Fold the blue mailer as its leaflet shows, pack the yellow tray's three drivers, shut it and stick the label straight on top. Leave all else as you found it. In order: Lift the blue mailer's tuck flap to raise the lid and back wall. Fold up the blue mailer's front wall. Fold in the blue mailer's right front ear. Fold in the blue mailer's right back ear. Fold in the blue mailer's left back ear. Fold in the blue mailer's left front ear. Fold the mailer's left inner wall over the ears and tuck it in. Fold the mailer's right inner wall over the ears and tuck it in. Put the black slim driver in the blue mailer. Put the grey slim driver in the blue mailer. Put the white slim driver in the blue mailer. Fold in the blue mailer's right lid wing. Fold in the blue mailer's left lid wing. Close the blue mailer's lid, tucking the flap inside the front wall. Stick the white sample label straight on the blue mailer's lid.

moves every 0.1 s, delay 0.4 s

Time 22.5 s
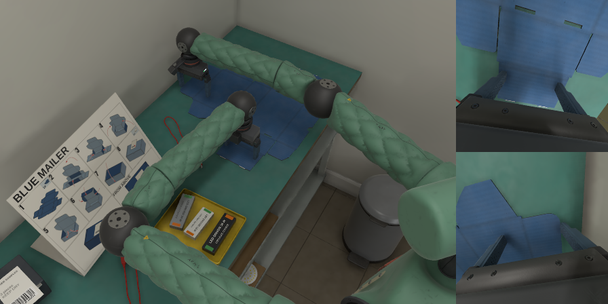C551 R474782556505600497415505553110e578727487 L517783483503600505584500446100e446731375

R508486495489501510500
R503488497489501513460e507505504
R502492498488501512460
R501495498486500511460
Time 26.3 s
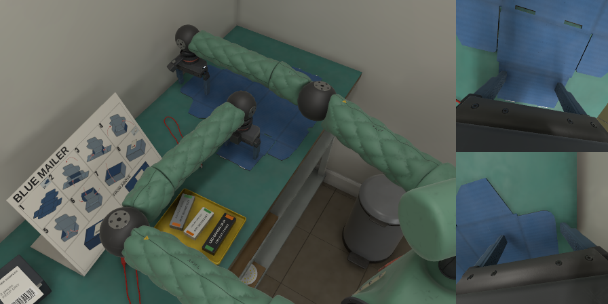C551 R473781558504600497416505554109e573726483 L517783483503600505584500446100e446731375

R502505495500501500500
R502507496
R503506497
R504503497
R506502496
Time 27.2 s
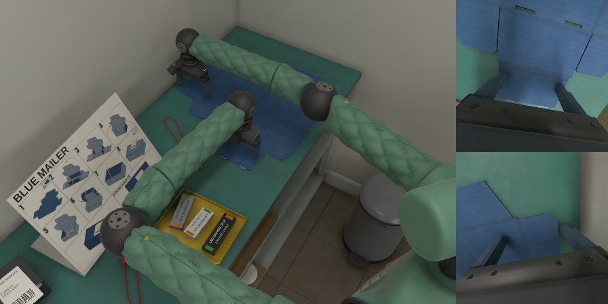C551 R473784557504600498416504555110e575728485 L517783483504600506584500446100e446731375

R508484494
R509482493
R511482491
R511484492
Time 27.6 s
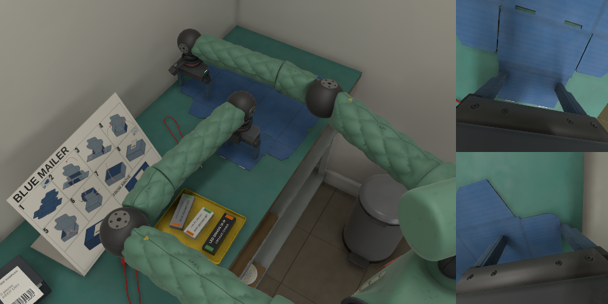C551 R474783556503600498416503555110e579728488 L517783483504600505584500446100e446732375

R501495498 L499515501
R492509504
R491521503
R498524500
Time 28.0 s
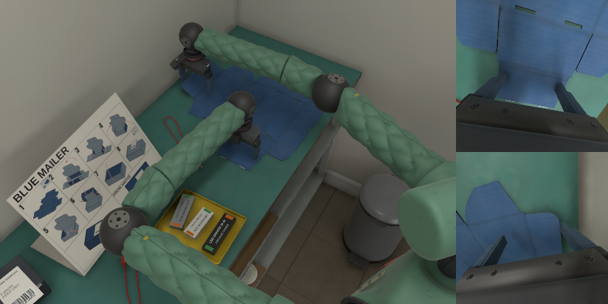C551 R476777556502600499417502555110e584725491 L517783483503600505584500446100e446731375

R505517497
R508503495
R508494496
R507490496
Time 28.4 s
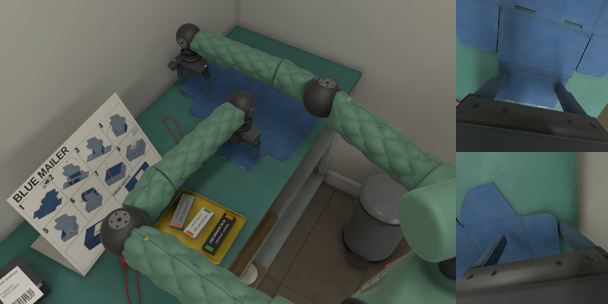C551 R474780557504600497417505555109e576725486 L517783483504600505584500446100e446732375

R508486494e499495499
R510484493498500500500e502494502
R512484492494500502500
R513485492490500505475
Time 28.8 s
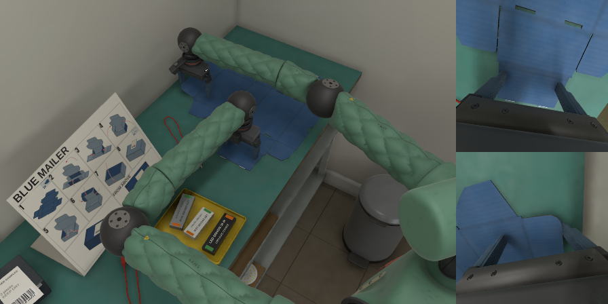C551 R475782556503600498417504555110e580728488 L517783483503600505584500446100e446731375

R510487494489500509500
R506490497489500512460
R504494499487501511460
R503498499485501510460
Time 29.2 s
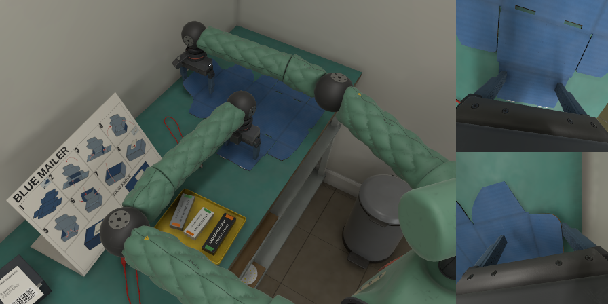C551 R478775554500600494416504555110e586725492 L517783483503600505584500446100e446732375

R497501502484500509462
R493505504485500508500
R493505501490500506500
R499502498
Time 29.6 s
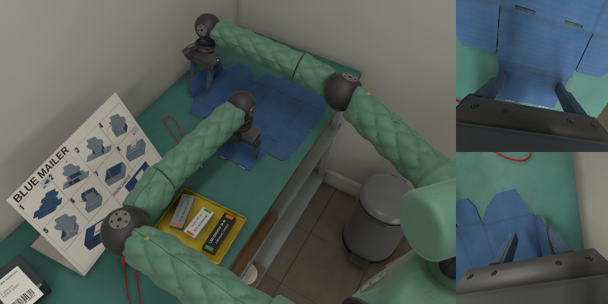C551 R479771553484596477416499555050e594728496 L517783483503600505584500446100e446732375

hold
R503499498500500500477
hold
hold
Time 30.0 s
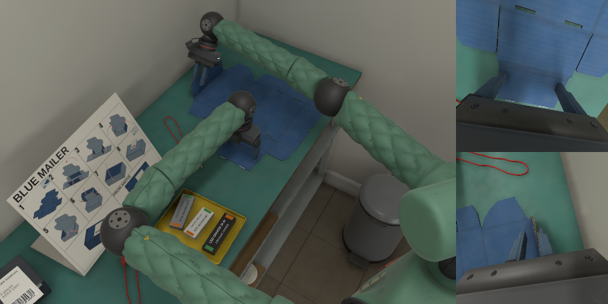C551 R477772554475589461416500555022e586730492 L517783483503600505584500446100e446731375

hold
hold
hold
hold
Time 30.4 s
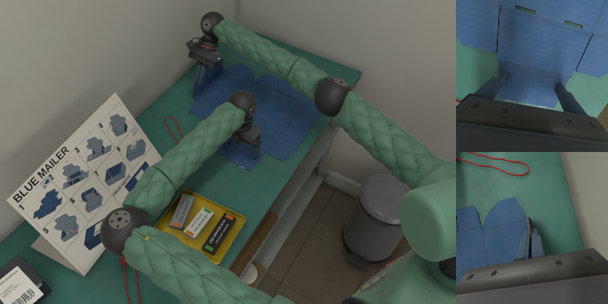C551 R477772554475588460416500555002e586730492 L517783483503600505584500446100e446731375

hold
R500500498
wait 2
R505478497
R509456495
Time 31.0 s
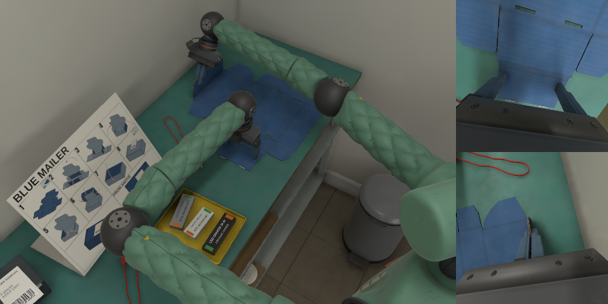C551 R477772554475588460416501555002e586730491 L517783483503600505584500446100e446731375

R515444492500501500500e516480509
R519447489e519481509
R523447486e521483510
R526452484 Le501510500
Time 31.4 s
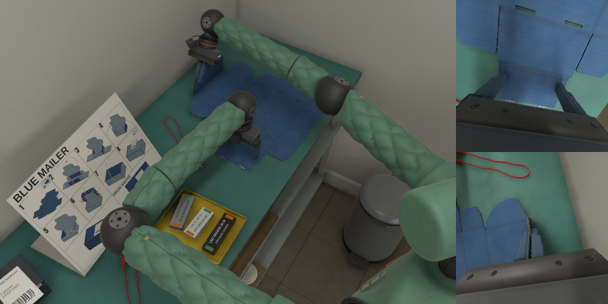C551 R478767554474588461416500555002e587729492 L517783483503600505584500446100e446731375

R529455482
R532457480500500499500
R536461478
R538467476
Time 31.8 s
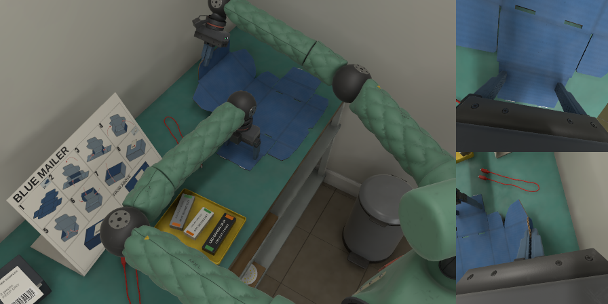C551 R485745549473588461417499555002e600722499 L517783483503600505584500446100e446731375

R542471473500500499500e540500510
R544477472501500500500e546502510
R545484471503500503500
R546490471505500505500
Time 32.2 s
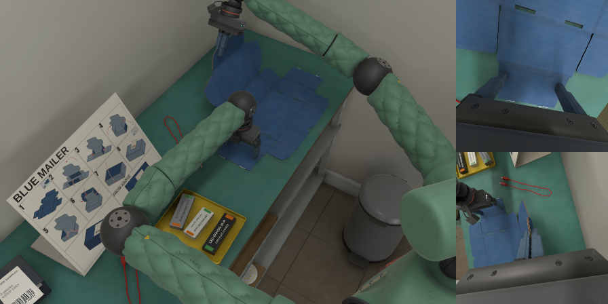C551 R498729541473588461417499555002e616720504 L517783483503600505584500446100e446731375

R544497473506500508500
R542501474508500510500e559516500
R539505475509500512500e562517496
R537507476510500513500
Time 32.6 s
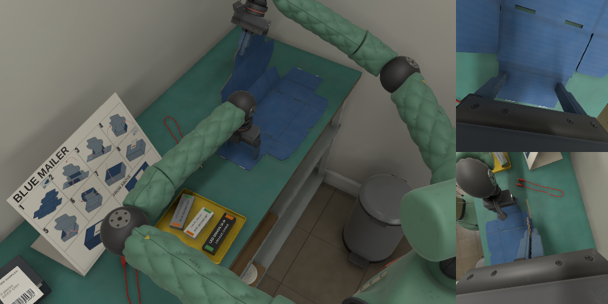C551 R516720529468588464417493555002e639722509 L517783483503600505584500446100e446731375

R536511477511500514500
R535515478511500515500
R535517479511501515500
R533519479511501514500
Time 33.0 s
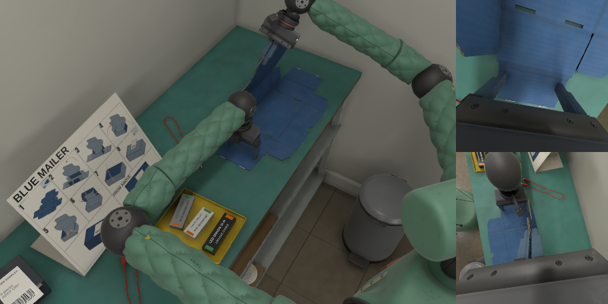C551 R531720519455585472419475554002e665729508 L517783483503600505584500446100e446731375

R532523480511501514500e565508474
R531526481511501514500
R529527482511501514500
R527529483511501514500
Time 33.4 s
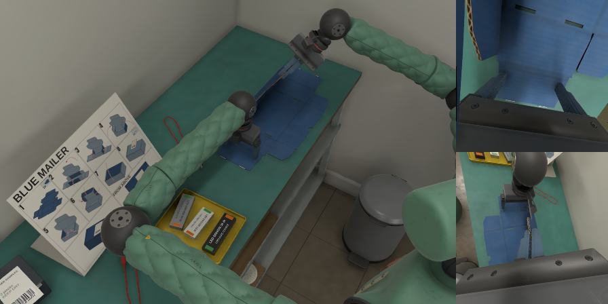C551 R547726509434574486430446547002e693737502 L517783483503600505584500446100e446731375

R525532485511501514500
R523535486511501515500
R522537487511501515500
R520534488510501514500
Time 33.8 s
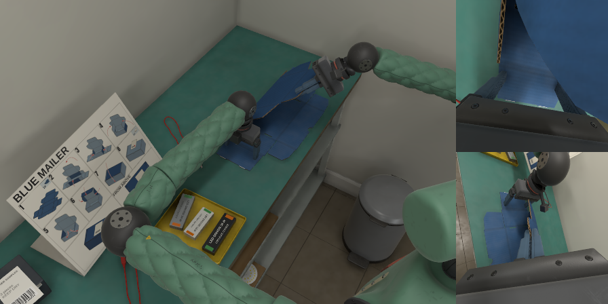C551 R560737500418558496445425537002e721739489 L517783483503600505584500446100e446731375

R513521493506501508500
R505508498
R501501500501501499500
R501500501
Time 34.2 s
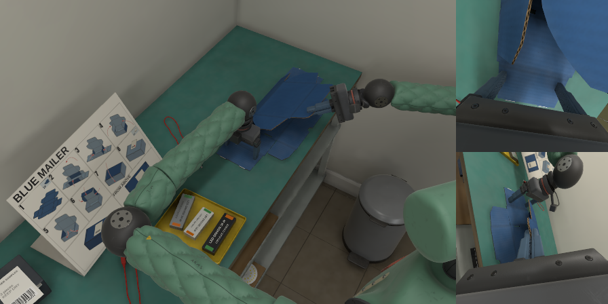C551 R569751494407537503465410524002e742734475 L517783483503600505584500446100e446731375

hold
hold
hold
hold
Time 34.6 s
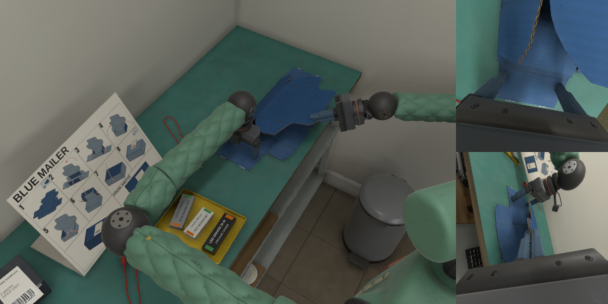C551 R571754493405532505469407521002e747731471 L517783483503600505584500446100e446731375

hold
hold
hold
hold
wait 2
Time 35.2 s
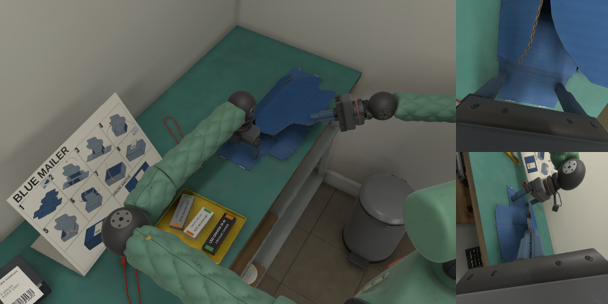C551 R571754493405532505470407521002e747730470 L517783483503600505584500446100e446731375

R499497502499501498500
R492485507496501493500
R484472512492501487500
R479466515490501483500e460520532
R477465516489500482500
R476468517490500483500
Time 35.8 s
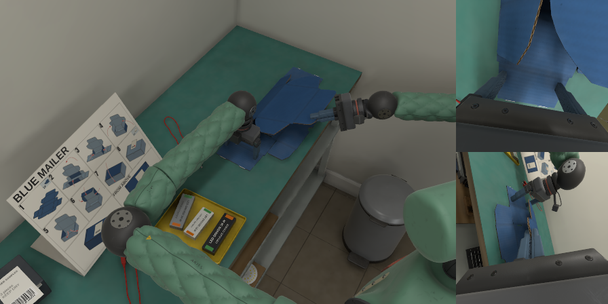C551 R571754493406534505468408522002e747731471 L517783483503600505584500446100e446731375

R473470519490501483510
R471472520489501483500
R470475520489500483540
R469477519490500484500e433493529
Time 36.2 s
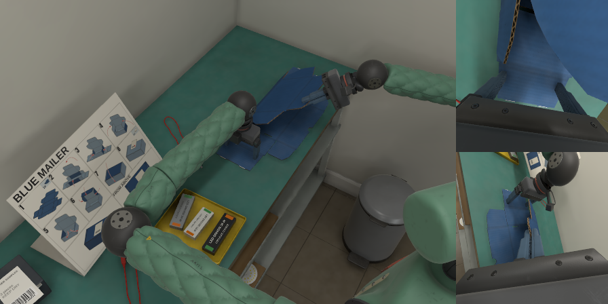C551 R564742498414552499451419533002e732737482 L517783483503600505584500446100e446732375

R468477518490500484537e431485526
R468480519490500484500
R467482520490500484517
R475480520492501487500
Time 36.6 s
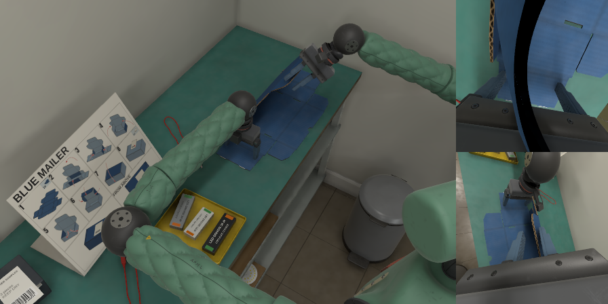C551 R550729507431572488432442545040e706740497 L517783483503600505584500446100e446731376

R488475517494501490488
R508475508497500494500
R525481496499500498464
R536495484501500499500e533501495
